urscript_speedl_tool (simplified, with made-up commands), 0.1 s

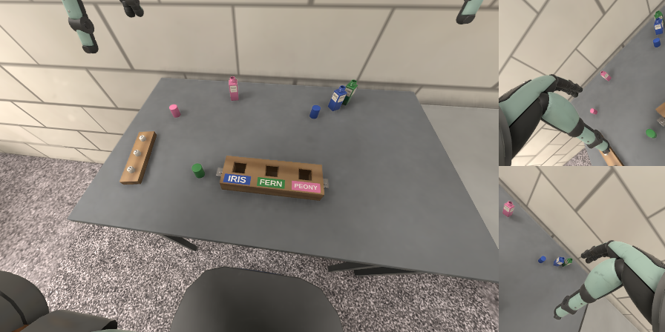R 225 79 279, 0 100 0, 13 0 99, 81, tips 13 -10 103, 20 89 104, 5 90 105. L -167 89 264, 0 100 0, -13 0 -99, 81, tips 13 10 103, 20 -89 104, 5 -90 105. Base. Head 8 45. Camera 421, -3 85 53, 100 3 0

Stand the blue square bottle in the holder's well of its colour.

right: speedl(in_tool([0.000, 0.000, 0.000, 0.00, 0.00, 0.00]), a=5)
right: rq_move(0)
right: set_thumb([0.000, 0.000, 0.000])
right: set_index([0.000, 0.000, 0.000])
right: set_middle([0.000, 0.000, 0.000])
left: speedl(in_tool([0.026, -0.115, 0.080, 0.09, -0.01, -0.09]), a=5)
left: rq_move(28)
left: set_thumb([0.000, -0.050, 0.000])
left: set_index([0.000, 0.060, 0.000])
left: set_middle([0.000, 0.060, 0.000])
set_base([0.000, 0.000, 0.00])
set_head([0.00, 0.00])
